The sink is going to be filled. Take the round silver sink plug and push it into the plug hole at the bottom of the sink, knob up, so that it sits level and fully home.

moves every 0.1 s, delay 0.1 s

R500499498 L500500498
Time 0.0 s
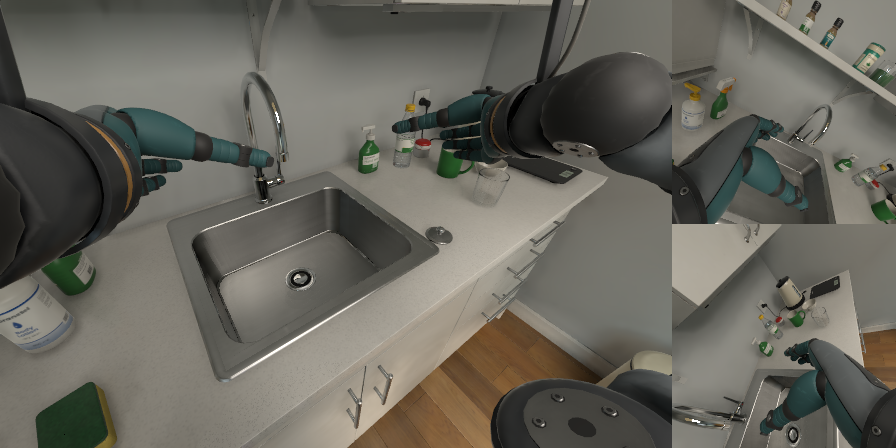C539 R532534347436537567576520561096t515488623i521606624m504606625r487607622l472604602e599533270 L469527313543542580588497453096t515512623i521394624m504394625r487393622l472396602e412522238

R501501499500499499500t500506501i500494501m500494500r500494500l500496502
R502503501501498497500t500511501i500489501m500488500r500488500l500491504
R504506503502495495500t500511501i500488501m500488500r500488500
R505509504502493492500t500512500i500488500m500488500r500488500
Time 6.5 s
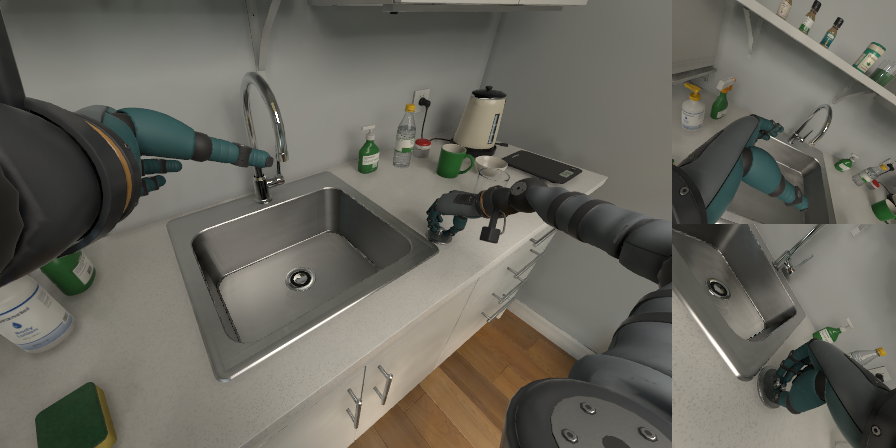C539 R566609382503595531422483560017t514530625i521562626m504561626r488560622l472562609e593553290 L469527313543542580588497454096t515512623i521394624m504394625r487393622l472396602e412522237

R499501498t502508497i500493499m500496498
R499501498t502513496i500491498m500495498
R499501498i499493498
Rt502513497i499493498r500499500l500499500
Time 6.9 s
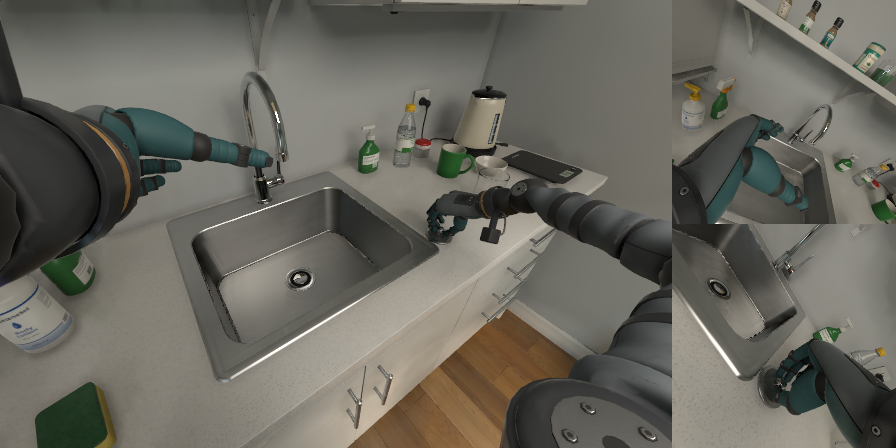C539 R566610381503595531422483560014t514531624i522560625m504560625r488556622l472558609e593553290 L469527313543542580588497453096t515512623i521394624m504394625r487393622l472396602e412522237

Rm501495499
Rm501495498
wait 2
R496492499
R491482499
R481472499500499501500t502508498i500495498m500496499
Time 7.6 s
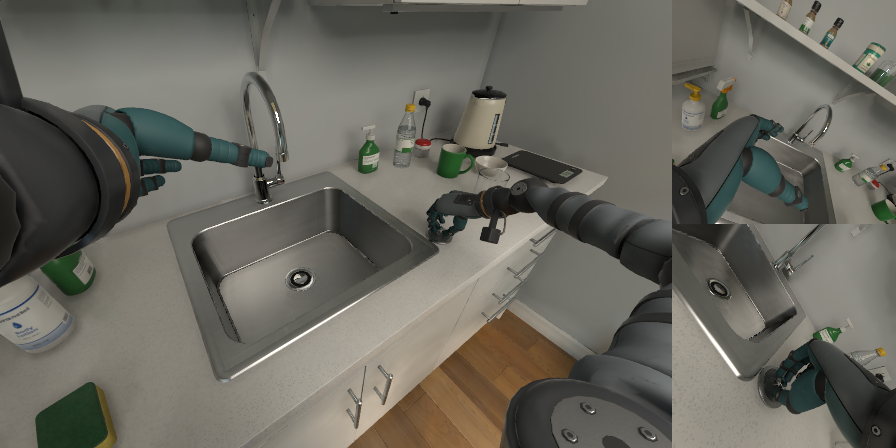C539 R565609381503595531422483560014t514532624i521561626m504560625r488555622l472557609e593553290 L469527313543542580588497453096t515512623i521394624m504394625r487393622l472396602e412522237

R470469498500498500500t500508498
R459477499500498500500
R453490500
R450498500500498500500 L500500499
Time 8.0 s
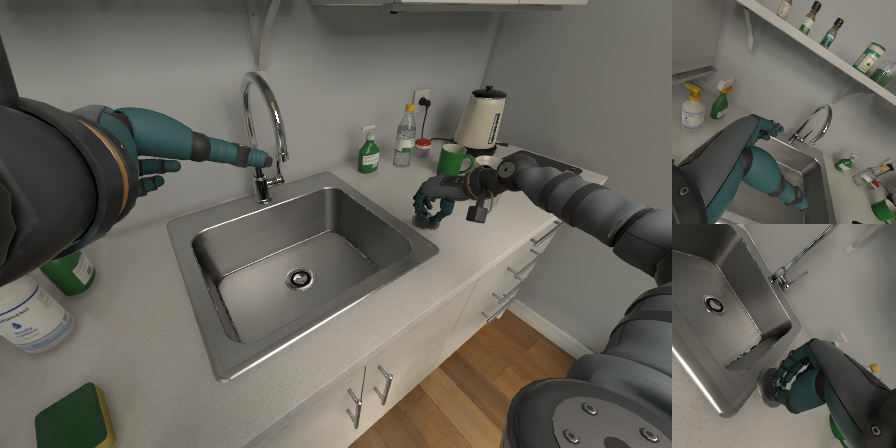C539 R553598382502595531421483559014t515531624i521561625m504560626r488555622l472557609e592552292 L469527313543542580588497453096t515512623i521394624m504394625r487393622l472396602e411522237

R450501499
R451507499500498500500
R452513499500498501500
R453518499500498501500
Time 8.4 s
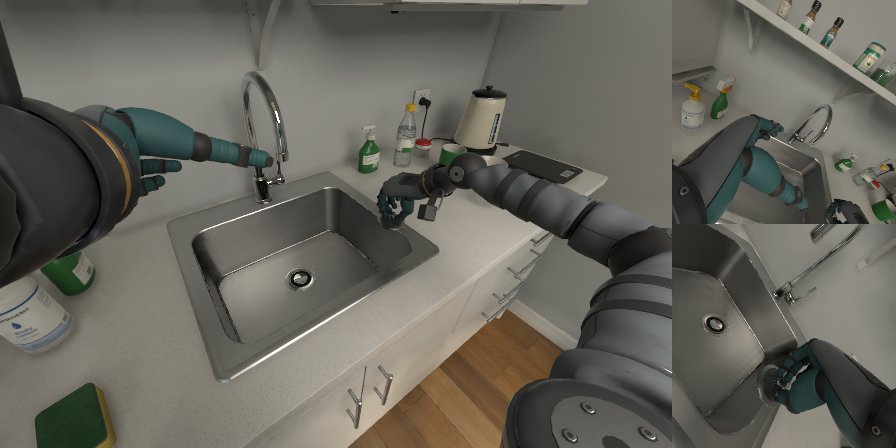C539 R531599382502595531419483557014t515531624i521561625m504560626r488555622l472557609e586555299 L469527313543542580588497454096t515512623i521394624m504394625r487393622l472396602e412522237

R454520499500498500500
R455521499500498500500e474508521
R456522499t499509497i499494498
R457522499501499500500t499511496i499493498m500496498
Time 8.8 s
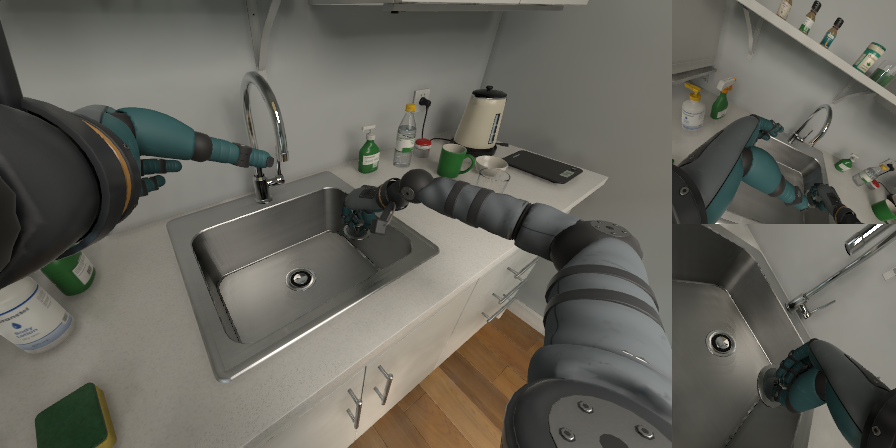C539 R510608382500596530418483554014t515531624i521561625m504560626r488555622l472557609e577559308 L469527313543542580588497454096t515512623i521394624m504394625r487393622l472396602e412522237

R457525498500498500500t499512496
R459527499500498500500
R460529499500498500500
R463532499500498501500
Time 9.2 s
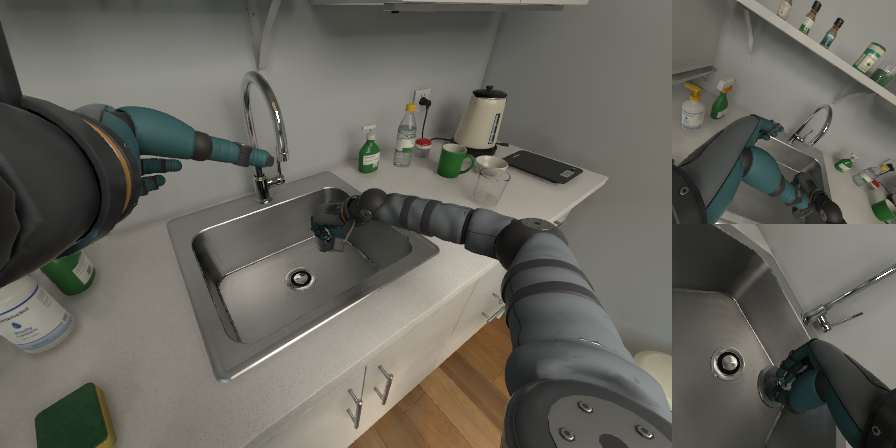C539 R492619383500596529416484552014t514532624i521561625m504560625r488555622l472557609e563564315 L469527313543542580588497454096t515512623i521394624m504394625r487393622l472396602e412522237

R467534499501498501500
R473536499501499500500
R480535498
R488527498
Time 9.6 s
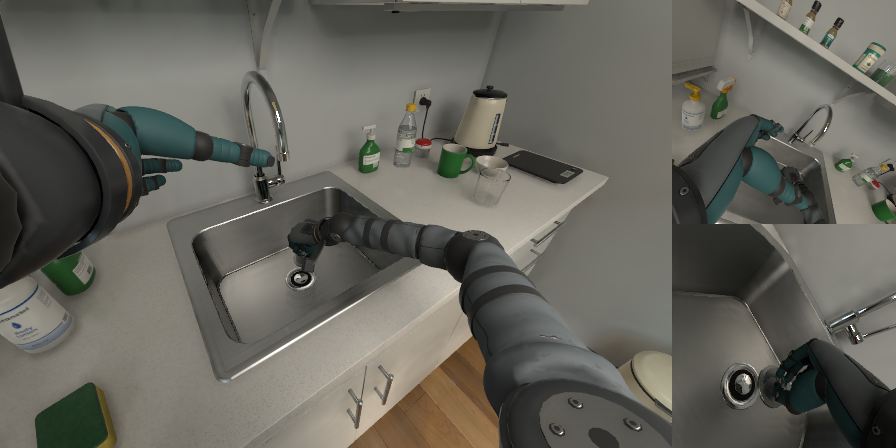C539 R477635383498596529415483550014t514532624i521561625m504560625r488555622l472557609e549573318 L469527313543542580588497454096t515512623i521394624m504394625r487393622l472396602e413522237

R494518499
R497509499t500509497
R499503498t499507498i500495498
hold
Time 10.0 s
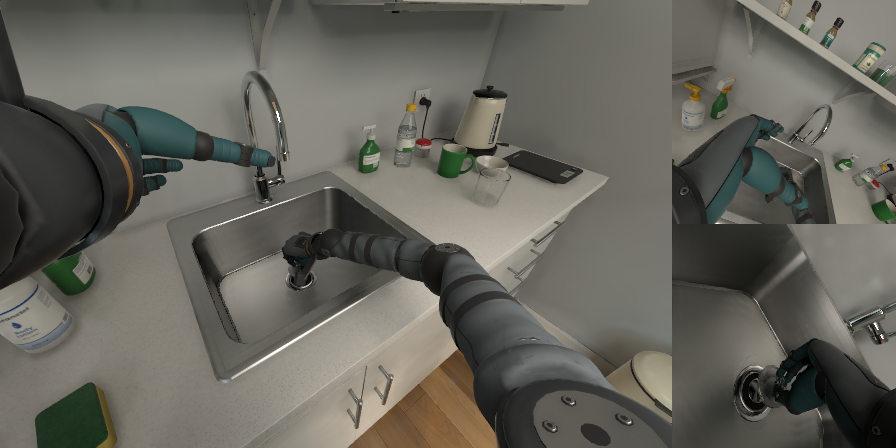C539 R473644383498596529415483550014t514532624i521561625m504560625r488555622l472557609e542578317 L470527313543542580588497454096t515512623i521394624m504394625r487393622l472396602e413522237

Ri500495499m500497499
Rt500508498
hold
hold
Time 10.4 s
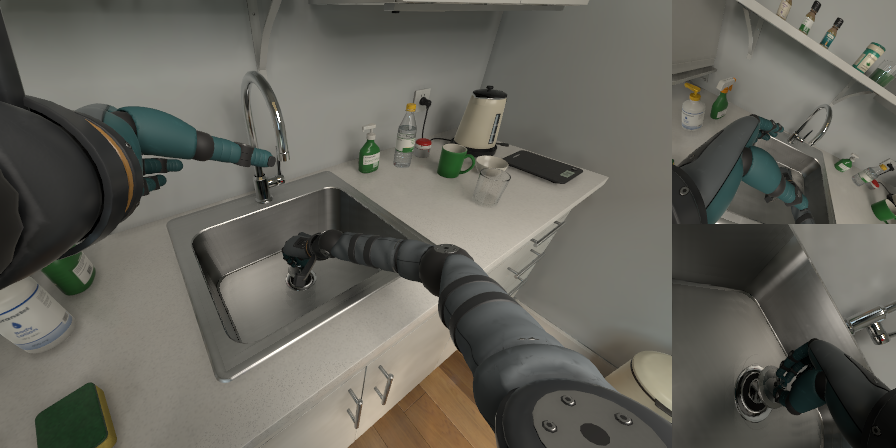C539 R473644383498596530415483550014t514531624i521560625m504560625r488555622l472557609e542578317 L470527313543542580588497453096t515512623i521394624m504394625r487393622l472396602e413522237

hold
hold
R501499497
hold
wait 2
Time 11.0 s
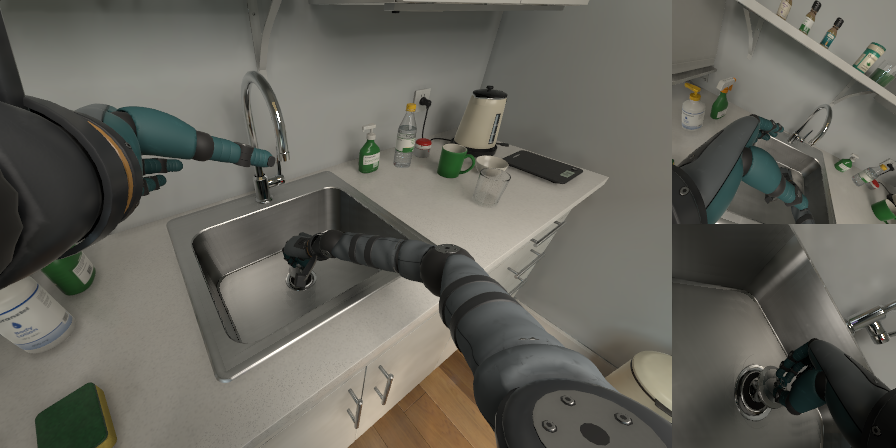C539 R473644383498596530415483550014t514531624i522560625m503560625r488555622l472557609e542578317 L469527313543542580588497453096t515512623i521394624m504394625r487393622l472396602e413522237

R500508494
R501516491500500499500
R501516492
R501511496e493503499
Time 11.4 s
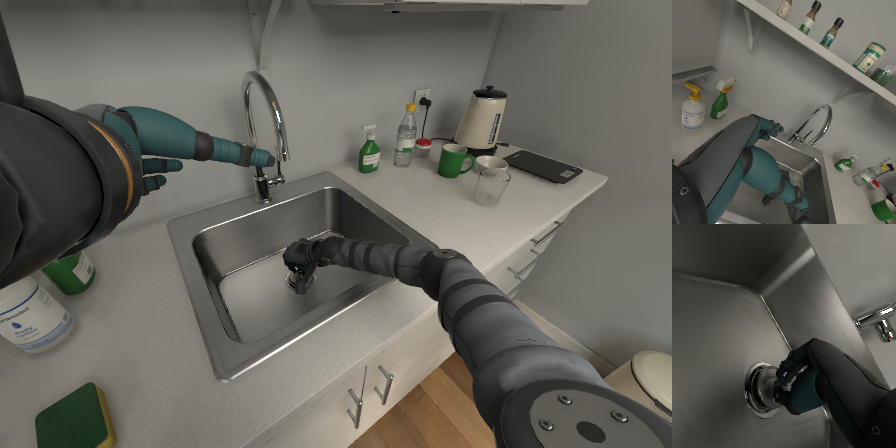C539 R474649382499596529415484550014t514531624i522560625m503560625r488555622l472557609e542580316 L469527313543542580588497453096t515512623i521394624m504394625r487393622l472396602e413522237

R500507497e492501500
R499504498
R499504497
R500505497
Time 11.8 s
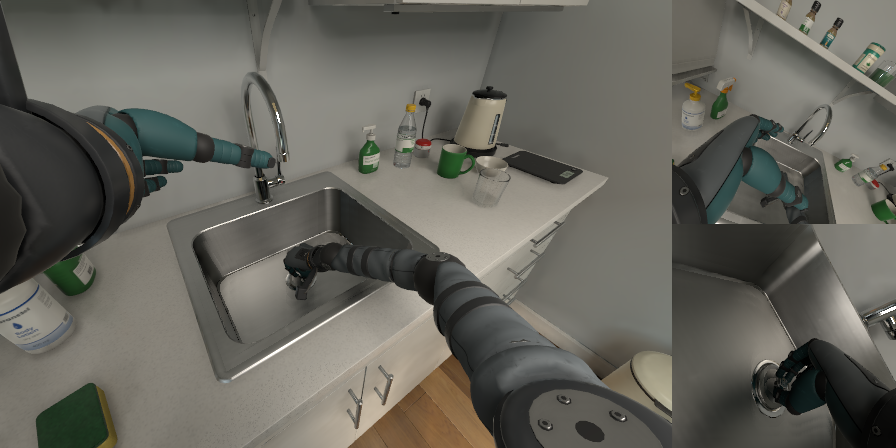C539 R473652382499596530415483550014t513531624i521560625m503560625r488555622l472557609e540581316 L469528313543542580588497453096t515512623i521394624m504394625r487393622l472396602e412522237

Rt501510498i499495498m501496498
R500506497t501511497i499494498m501495498
Rt502512497
R501506497
hold
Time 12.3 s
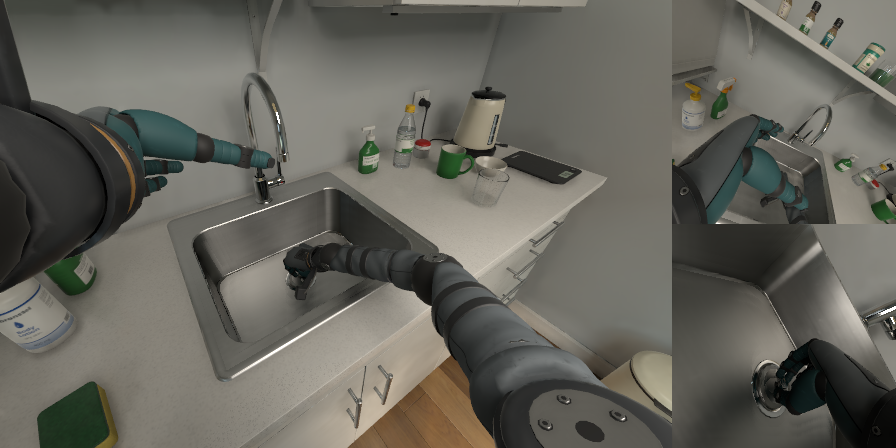C538 R473653382499595530415484550013t513531624i521559625m504560625r488555622l472557609e539581317 L469528313543542580588497453096t515512623i521394624m504394625r487393622l472396602e412522238

hold
R501502497t501506499i500497499m500497499
R501498497t500501500i500499500m500499500
R500497498t500499500i500501500m500501500r500501500l500501500
R500496497t500498500i500502500m500502500r500502500l500502500
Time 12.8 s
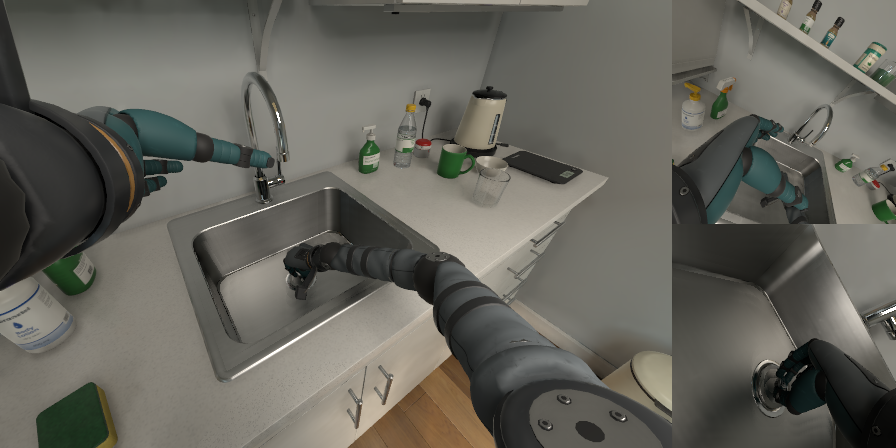C539 R474652381499596529415484550015t513530624i521560625m504560626r488555622l472557609e540581316 L469528313543542579589496454096t515512623i521394624m504394625r487393622l472396602e412522237

R501496497t500498500i500503500m500503500r500503500l500503500
R501494497t500497500i500503500m500503500r500504500l500504500
R500485497t501492500i500509500m500509500r500509499l501509500
R501474496t501488500i500513500m500513499r500519500l500518500
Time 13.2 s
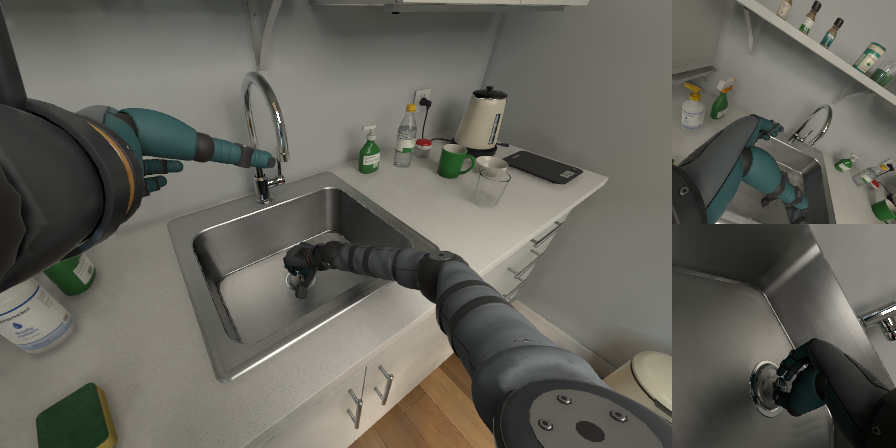C539 R474650381499596529415484550021t513527624i521563625m504564626r488559622l472561609e541580316 L470527313543542580588497453096t515512623i521394624m504394625r487393622l472396602e413522237

R502462492t502491500l500513500
R504454490l500511500
R505451487i500502500
R506451485
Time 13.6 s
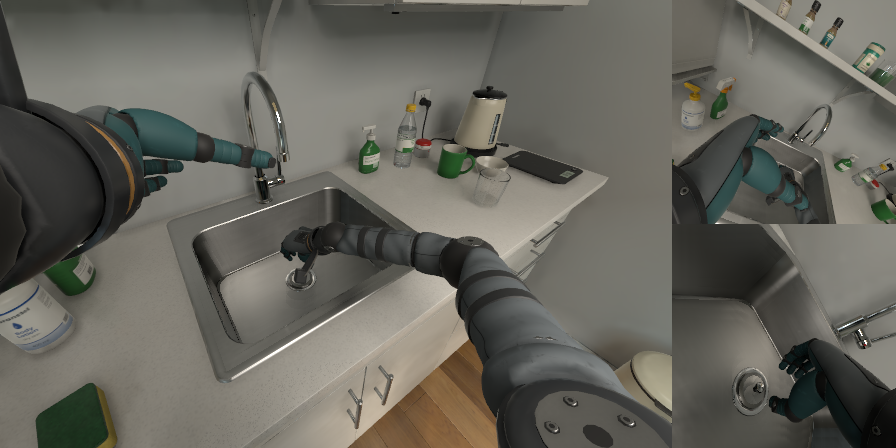C539 R475633379499595530415483550043t515517624i521575625m504576625r488576622l472577610e549574317 L470528313544542579588497453096t515512623i521394624m504394625r487393622l472396602e413522237

R506453485e518479500
R506457485e514481500
R505466486e511485499
R504476490
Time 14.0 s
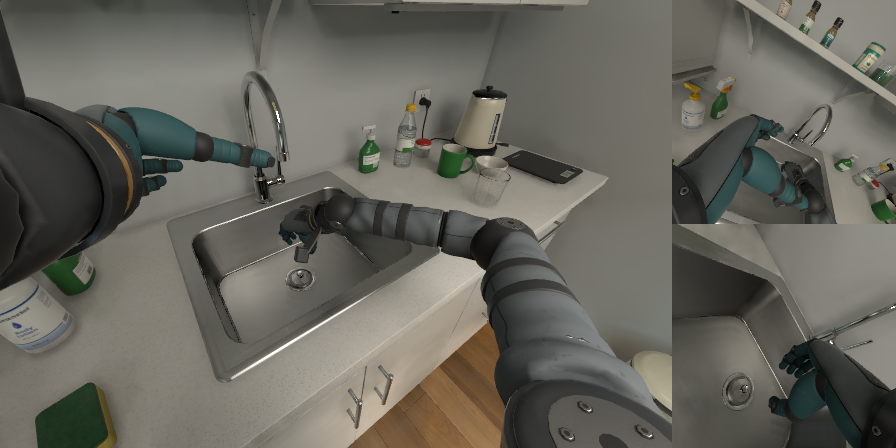C539 R478613373499595530415483550044t515517624i521576625m504576625r488577622l472579610e558565317 L469527313544542579588497453096t515512623i521394624m504394625r487393622l472396602e412522237

R502488494
hold
R500499498
hold
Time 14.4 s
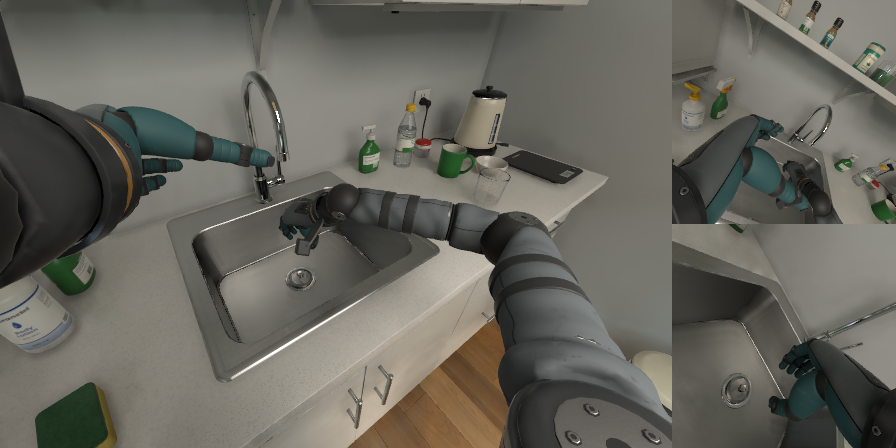C539 R479609371499596530415484550044t515517624i521576625m504576625r488577622l472579610e561562317 L469527313543542580588497453096t515512623i521394624m504394625r487393622l472396602e412522237

hold
hold
hold
hold
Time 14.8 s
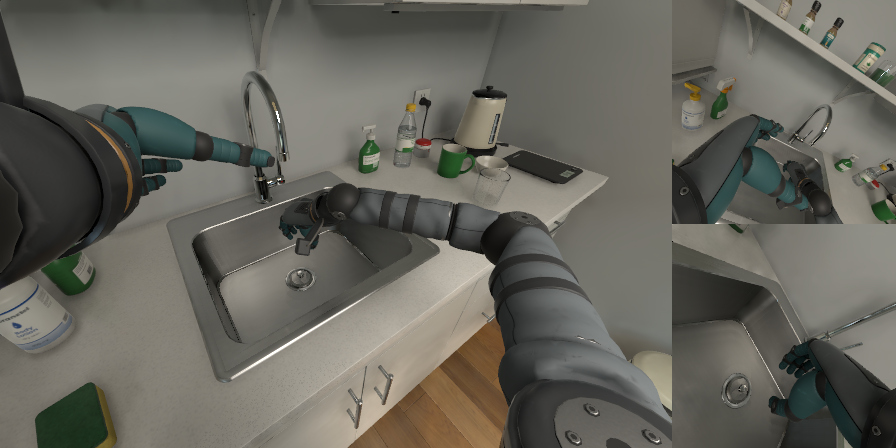C539 R479609371499596529415484550044t515517624i521576625m504576625r488577622l472579610e561562317 L469527313543542580588497454096t515512623i521394624m504394625r487393622l472396602e412522237

hold
hold
hold
hold
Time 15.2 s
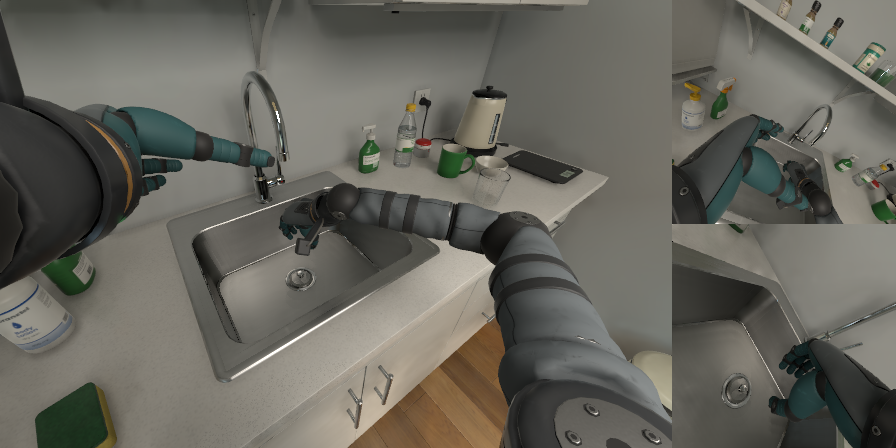C539 R479609371499596529415484550044t515517624i521576625m504576625r488577622l472579610e561562317 L469527313543542580588497454096t515512623i521394624m504394625r487393622l472396602e412522237

done
